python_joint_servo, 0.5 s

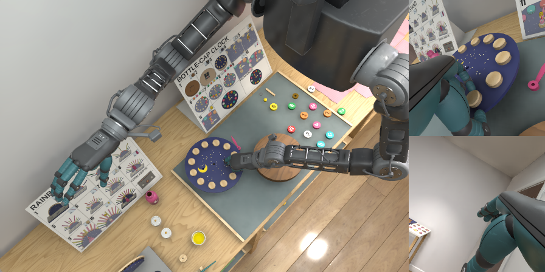R joints 57 12 -30 92 5 -57 32, 747 -83 649, 72 16 -67, 67 6 74, 96, tips 15 -12 123, 21 106 124, 4 106 125, -13 107 122. L joints 0 26 -58 101 3 -35 15, 313 -19 49, 8 -10 -99, -65 75 -13, 21, tips 17 -22 107, 18 -71 108, 6 -45 63, -10 -38 58. Torso joints 561. Base. Camera 677 313 1439, -24 -34 -91, -71 70 -8
right.servo_j([0.986, 0.217, -0.524, 1.599, 0.085, -0.987, 0.561])
right.gripper.move(0.096)
right.move_thumb(0.015, -0.012, 0.123)
right.move_index(0.021, 0.106, 0.124)
right.move_middle(0.004, 0.106, 0.125)
right.move_ring(-0.013, 0.107, 0.122)
left.servo_j([-0.007, 0.460, -1.009, 1.754, 0.053, -0.602, 0.264])
left.gripper.move(0.021)
left.move_thumb(0.017, -0.022, 0.107)
left.move_index(0.018, -0.071, 0.108)
left.move_middle(0.006, -0.045, 0.063)
left.move_ring(-0.010, -0.038, 0.058)
torso.move(0.561)
base.move(0.000, 0.000, 0.000)

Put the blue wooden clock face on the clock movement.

left.servo_j([-0.012, 0.466, -1.005, 1.763, 0.048, -0.591, 0.267])
left.gripper.move(0.006)
left.move_thumb(0.020, -0.045, 0.097)
left.move_index(0.021, -0.051, 0.098)
